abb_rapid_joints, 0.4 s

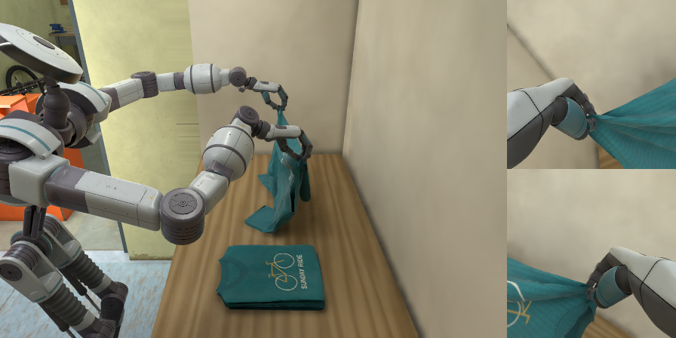R joints 97 15 -73 92 19 -80 68, 862 137 352, 42 2 -91, 91 5 42, 0, tips 22 53 151, 29 73 154, 6 72 154. L joints 88 78 -63 79 85 -31 0, 820 688 340, 42 0 -91, -91 0 -42, 0, tips 24 -54 150, 30 -74 154, 6 -71 153. Torso joints 498. Base. Camera 709 -1120 994, -1 88 -48, 100 0 -1
T_ROB_R: MoveAbsJ [96.9,14.6,-72.6,92.4,19.2,-80.4,68.1], vmax, fine, tool0;
T_ROB_R: g_MoveTo 0.0;
T_ROB_R: Set_thumb [22.5,53.3,150.8];
T_ROB_R: Set_index [28.7,73.3,154.0];
T_ROB_R: Set_middle [5.9,72.1,153.8];
T_ROB_L: MoveAbsJ [87.8,77.9,-63.3,79.1,84.8,-31.5,-0.1], vmax, fine, tool0;
T_ROB_L: g_MoveTo 0.0;
T_ROB_L: Set_thumb [23.5,-53.9,150.1];
T_ROB_L: Set_index [29.8,-73.6,154.2];
T_ROB_L: Set_middle [6.1,-70.5,152.7];
Set_torso [498.1];
Set_base [0.0,0.0,0.0];

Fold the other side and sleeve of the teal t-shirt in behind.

T_ROB_R: MoveAbsJ [95.8,12.3,-73.5,81.2,20.8,-71.1,64.9], vmax, fine, tool0;
T_ROB_R: Set_thumb [25.2,74.7,141.5];
T_ROB_R: Set_index [28.8,55.5,147.0];
T_ROB_R: Set_middle [6.4,63.7,150.0];
T_ROB_L: MoveAbsJ [88.2,72.3,-67.8,73.1,83.7,-29.0,0.0], vmax, fine, tool0;
T_ROB_L: g_MoveTo 0.5;
T_ROB_L: Set_thumb [24.8,-74.1,141.0];
T_ROB_L: Set_index [29.1,-54.8,147.0];
T_ROB_L: Set_middle [6.5,-65.9,150.4];
